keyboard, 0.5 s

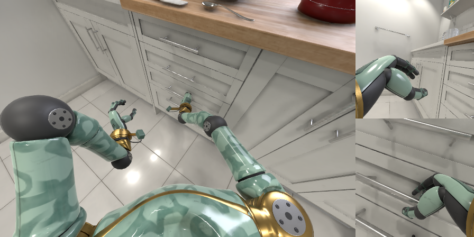R 38 535 515, -15 70 70, 49 -56 66, 21, tips 13 16 104, 13 63 106, 5 37 62. L -190 362 299, 24 34 91, 78 49 -39, 35, tips 13 -16 105, 18 -63 105, 4 -63 105. Camera 1042, 0 83 56, 100 0 0

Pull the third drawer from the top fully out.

R> x13 thumb 0 9 0 index 0 -11 0
